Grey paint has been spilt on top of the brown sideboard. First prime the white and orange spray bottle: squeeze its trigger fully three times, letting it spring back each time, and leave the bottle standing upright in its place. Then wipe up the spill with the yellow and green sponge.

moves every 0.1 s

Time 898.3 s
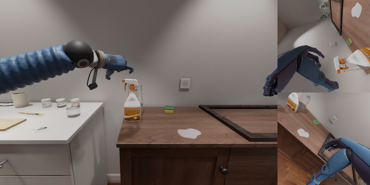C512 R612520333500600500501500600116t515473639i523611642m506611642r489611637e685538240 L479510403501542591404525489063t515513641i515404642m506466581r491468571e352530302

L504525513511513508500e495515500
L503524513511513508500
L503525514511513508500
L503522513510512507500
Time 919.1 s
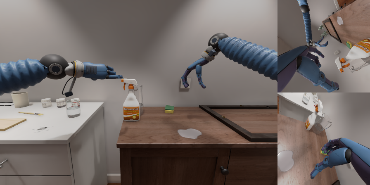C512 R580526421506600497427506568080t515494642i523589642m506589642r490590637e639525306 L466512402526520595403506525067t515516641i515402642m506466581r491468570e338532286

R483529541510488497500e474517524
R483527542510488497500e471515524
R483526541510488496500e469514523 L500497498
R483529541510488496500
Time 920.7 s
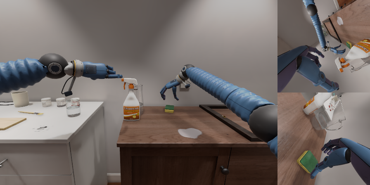C512 R562557468511593534405500531080t515494642i523589642m506589642r490590637e601539330 L466512401526520595403506525067t515516641i515402642m506466581r491468570e338532286

hold
R502497497 L503498499
R502496497 L504499500
hold
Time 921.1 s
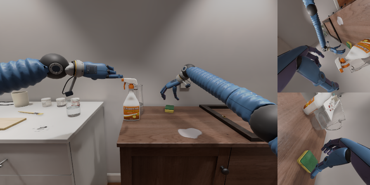C512 R562557467511593534405500531080t515494642i523589642m506589642r490590637e602539329 L467512402526520594403506525067t515516641i515402642m506466581r491468570e338532286

R501498498 L502498499
hold
R501498498
R500500499
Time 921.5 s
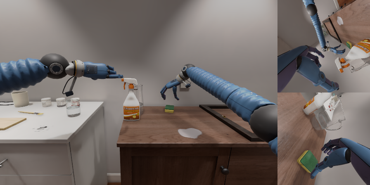C512 R563557467511593534405500531080t515494642i523589642m506589642r490590637e602539329 L467512402526520595403506525067t515516641i515402642m506466581r491468570e338532286

R500504500
R500510503
R501516506
R500521508
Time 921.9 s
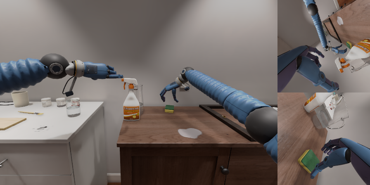C512 R562563470511593534405500531080t515494642i523589642m506589642r490590637e600541331 L467512402526520595403506525067t515516641i515402642m506466581r491468570e338532286

R500523509
R499522507
R500520504
R501518501
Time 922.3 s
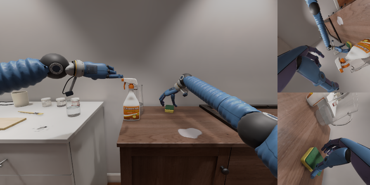C512 R562573473511593534405500531080t515494642i523589642m506589642r490590637e595546332 L467512402526520595403506525067t515516641i515402642m506466581r491468570e338532286

R501515499
R501512498
R500508498
R501503498
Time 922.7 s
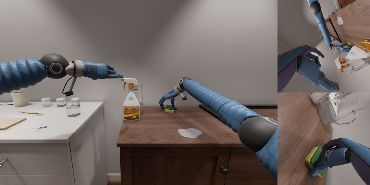C512 R562578473511593534405500531080t515493642i523589642m506589642r490590637e597549332 L467512402526520595403506525067t515516641i515402642m506466581r491468570e338532286

R501500498
hold
hold
Rt500503501i500496500m500496500r500496500
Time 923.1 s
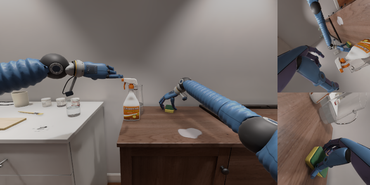C512 R562578473511593534405500531080t515493641i523589642m506589642r490590637e597550332 L467512402526520595403506525067t515516641i515402642m506466581r491468570e338532286

Rt500506501i500493500m500493500r500493500
Rt500510502i500490500m500490500r500490500
Rt500510502i500495500m500495500r500495500
Rt500505501i500495500m500495500r500495500
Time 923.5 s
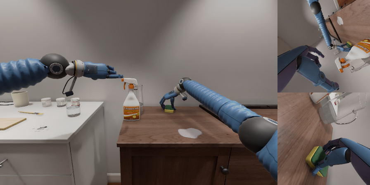C512 R562578473511593534405500531064t514501643i523580642m506580642r490581637e597550332 L467512402526520595403506525067t515516641i515402642m506466581r491468570e338532286

Rt500504501r500497500
Rt501504501
Rt501511502i500494499m500497499r500495500
Rt501524503i499488498m500493498r500495500
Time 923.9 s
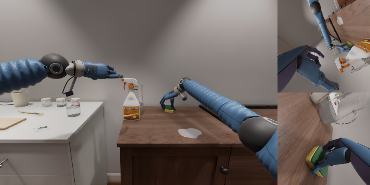C512 R562578473511593534405500531060t514503643i523578642m506578642r490578638e597550332 L467512402526520595403506525067t515516641i515402642m506466581r491468570e338532286

Rt501531503i499484497m500491498
Rt501524502r500495500
Rt501514500i500491498m500493499r500493500
Rt501506500i500495500m500495500r500492500
